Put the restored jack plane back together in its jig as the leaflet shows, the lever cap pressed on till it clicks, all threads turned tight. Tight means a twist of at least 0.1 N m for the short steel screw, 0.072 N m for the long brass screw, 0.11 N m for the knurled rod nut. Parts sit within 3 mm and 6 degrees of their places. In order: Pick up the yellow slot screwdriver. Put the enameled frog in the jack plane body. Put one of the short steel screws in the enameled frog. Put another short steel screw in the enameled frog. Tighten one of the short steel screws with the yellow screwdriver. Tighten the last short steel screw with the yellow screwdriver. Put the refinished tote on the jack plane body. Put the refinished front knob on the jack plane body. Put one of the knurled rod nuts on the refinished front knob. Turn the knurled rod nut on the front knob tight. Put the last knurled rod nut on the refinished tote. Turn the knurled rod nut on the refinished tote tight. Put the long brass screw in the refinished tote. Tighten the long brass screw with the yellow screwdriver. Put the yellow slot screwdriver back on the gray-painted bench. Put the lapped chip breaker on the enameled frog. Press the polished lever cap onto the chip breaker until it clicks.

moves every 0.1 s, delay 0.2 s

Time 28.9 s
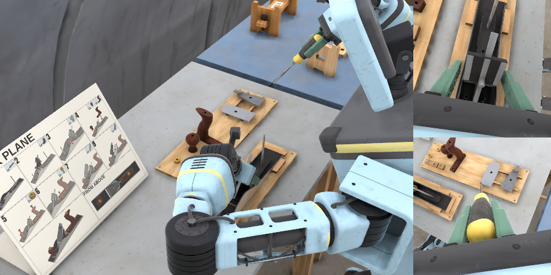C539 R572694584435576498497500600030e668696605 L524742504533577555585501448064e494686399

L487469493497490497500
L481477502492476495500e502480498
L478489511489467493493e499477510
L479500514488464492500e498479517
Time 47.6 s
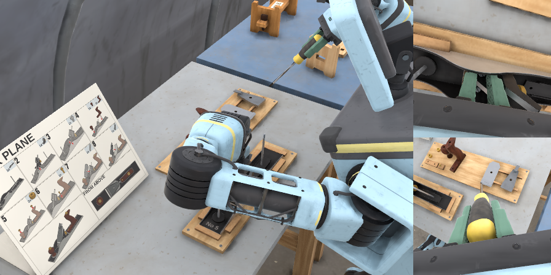C539 R572694584435576498497500600030e668696605 L515750497500600500552500585016e494671427

L500484500e503489499
hold
hold
L500500500
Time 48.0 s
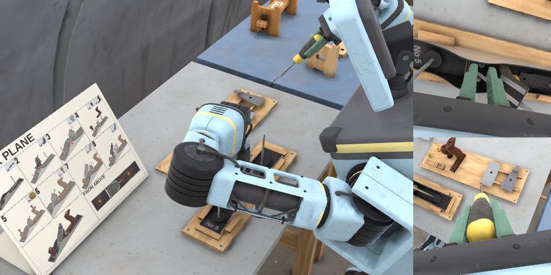C539 R572694584435576498497500600030e668696605 L515742497500600501552499585016e494667426

hold
R499496497501497500500 L499496499
R496490493502493500500 L498490498
R491482487505486499500 L495483495501501501500
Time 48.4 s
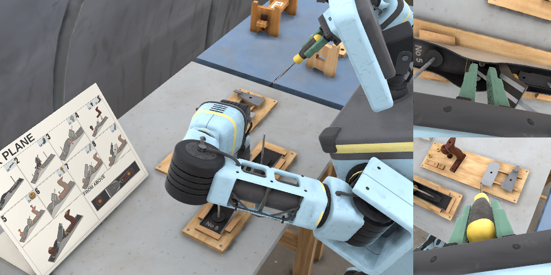C539 R572693583435576497496500600030e667696605 L515742497500600500552499585016e495666426

R486472479508478499500 L490476490503503502500
R482465472510473499500e436489508 L481474484506505505507
R480464468512470499500e443475504 L473478477509507510500
R478469463512467500500e455466500 L468481473512509513512
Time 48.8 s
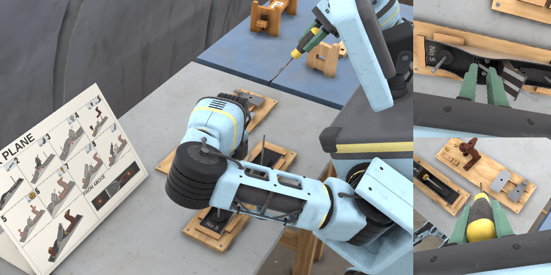C539 R568684576438578488470492595030e652698608 L511733494498600504555498584016e495663421

R476477460512466500500e458467496 L467483472512510513500
R474483458512466500500e452472491 L466482473512510513505
R473490456512466500500e454472487 L466481474512510513500
R472495455512467500500e454475483 L468482475512509512505
